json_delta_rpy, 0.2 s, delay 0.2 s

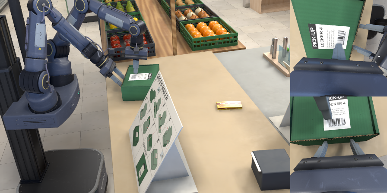R 433 -13 62, 64 -4 -77, -6 -100 0, 70. L 508 4 104, -14 1 -99, -99 6 14, 0. Base. Camera 694 -1696 859, -8 88 -47, 100 4 -9

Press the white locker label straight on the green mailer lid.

{"left": {"position": {"x": 18.7, "y": -0.7, "z": -6.6}}}
